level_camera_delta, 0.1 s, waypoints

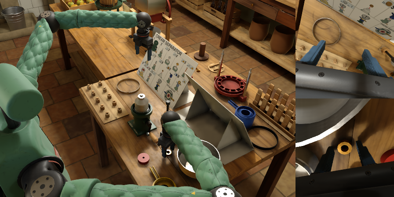R 101 1093 888, 0 100 0, -68 -1 -73, 50. L -25 861 1389, 0 100 0, 70 0 -71, 84. Base. Camera 1112, 0 65 76, 100 0 0

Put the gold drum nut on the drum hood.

R500504500500500500500 L500500500500500500500
